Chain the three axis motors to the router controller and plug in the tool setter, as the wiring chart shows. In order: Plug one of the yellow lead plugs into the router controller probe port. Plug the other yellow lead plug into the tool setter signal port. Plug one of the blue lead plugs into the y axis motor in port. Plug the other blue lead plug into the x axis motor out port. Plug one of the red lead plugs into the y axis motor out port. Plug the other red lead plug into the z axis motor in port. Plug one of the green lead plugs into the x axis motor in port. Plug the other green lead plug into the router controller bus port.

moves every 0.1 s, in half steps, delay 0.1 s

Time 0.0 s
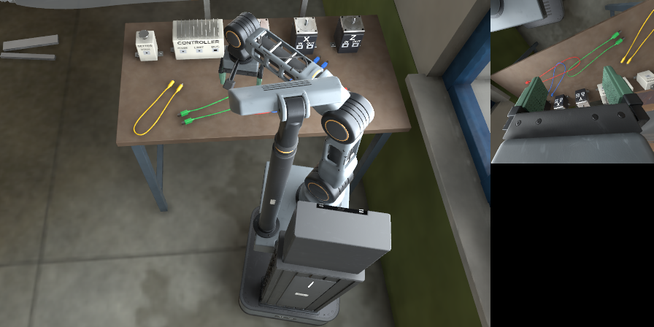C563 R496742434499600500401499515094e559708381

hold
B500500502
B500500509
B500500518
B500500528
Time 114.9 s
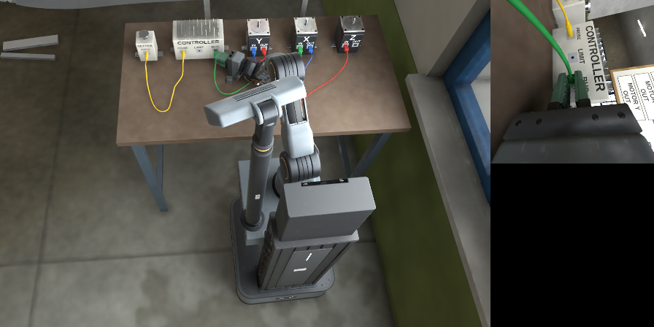C563 R472817527410500544500400499012e531752454

R499500512
R500500513
R499500516
R499500516498502501500
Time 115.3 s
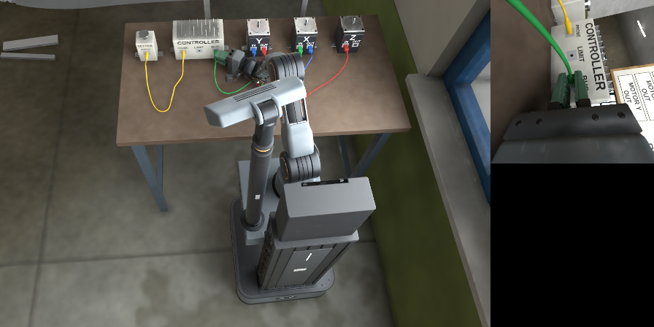C563 R472817528410500543500400500012e531753455

R499502519
R499502519
R498502514
R498500510
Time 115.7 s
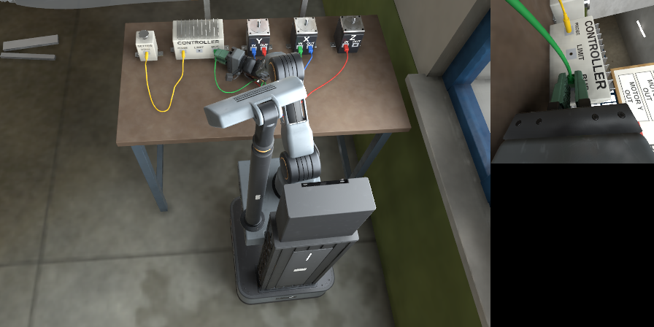C563 R472817530410499543501400500012e531754455

R500500504
R499500503
hold
R501502502
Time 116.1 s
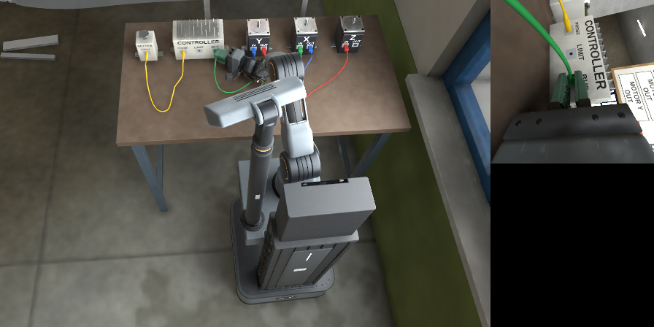C563 R472817530410500544500400500012e531753455

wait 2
R500500500
R501500497499502498510
R501500497499500498509
hold
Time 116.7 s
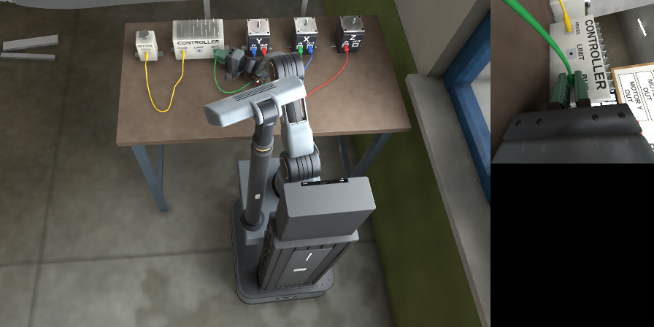C563 R472817530410500544500400500012e531753455

hold
hold
R500500500
R502500499
R511500494
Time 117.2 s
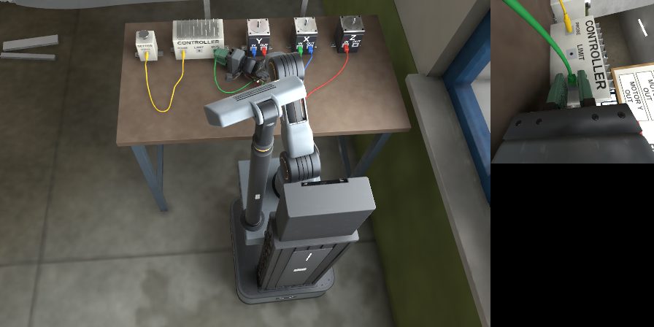C563 R472817529410500544500400500021e531753455

R523492488
R531470473
R533444460
R531428443501500488500
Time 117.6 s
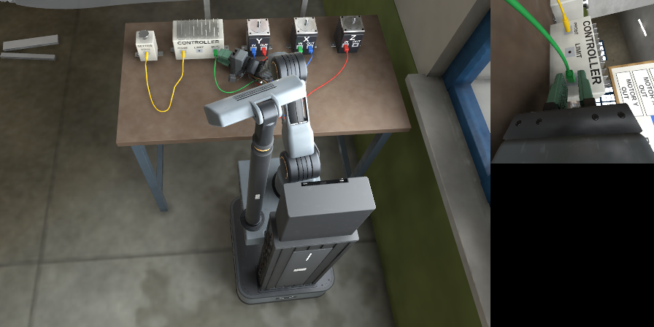C563 R477813525410500544500400500021e535746449

R525422431501500472539
R517428419503500453500
R510442416504498439500
R508454424504498439500
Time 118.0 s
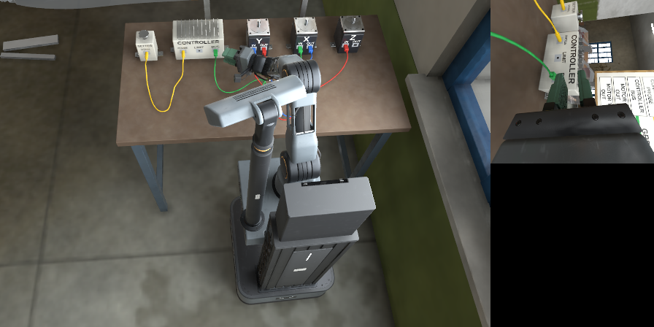C563 R482798509413522544475403499021e541731421

R507460435505500445500
R505472457504500460500
R502480474503500476500
R502490490501500488500
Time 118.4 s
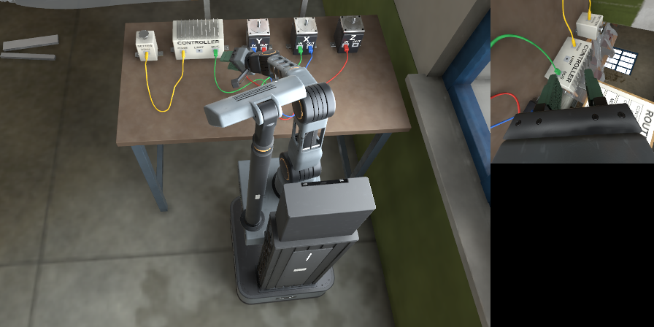C563 R483791497425549545444417496049e545728403

hold
hold
hold
hold
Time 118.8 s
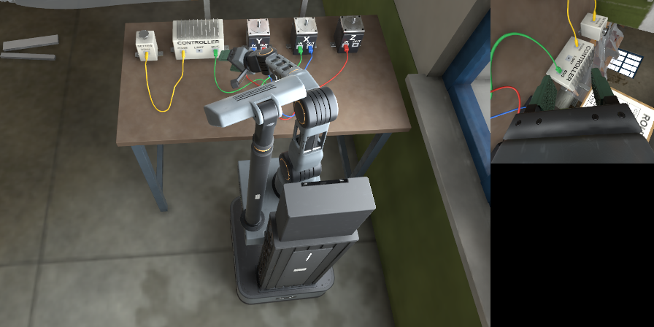C563 R483790496427551545441419496060e545728402

hold
hold
hold
hold
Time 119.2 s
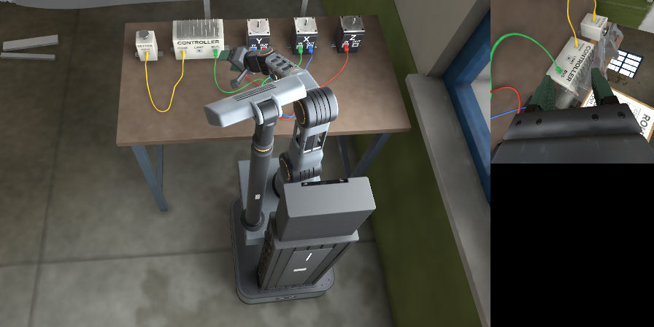C563 R483790496427551545441419496060e545728402

hold
hold
hold
hold
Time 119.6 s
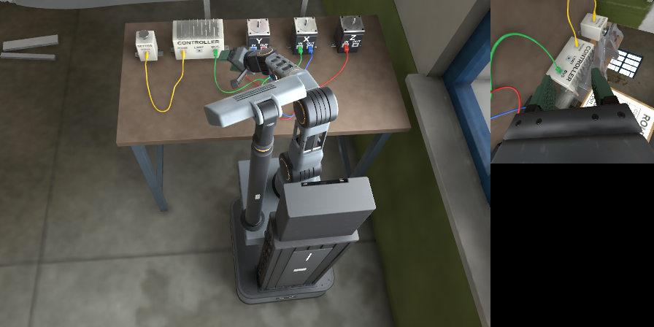C563 R483790496427551545441419496060e545728402

done
